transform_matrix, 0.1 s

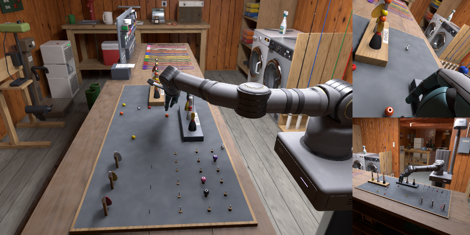R 542 -345 71, 26 -17 -95, -55 -84 0, 14, tips 13 21 105, 13 58 105, 5 36 62. Base. Camera 571 638 535, -5 -88 -46, -100 6 0
matrix: 0.795 -0.549 0.258 0.542 -0.523 -0.836 -0.167 -0.345 0.307 -0.002 -0.952 0.071; gripper: 0.014; thumb: 0.013 0.021 0.105; index: 0.013 0.058 0.105; middle: 0.005 0.036 0.062
base: 0.000 0.000 0.000

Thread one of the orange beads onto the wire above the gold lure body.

matrix: 0.782 -0.569 0.257 0.543 -0.540 -0.823 -0.177 -0.355 0.312 0.000 -0.950 0.057; middle: 0.005 0.037 0.062
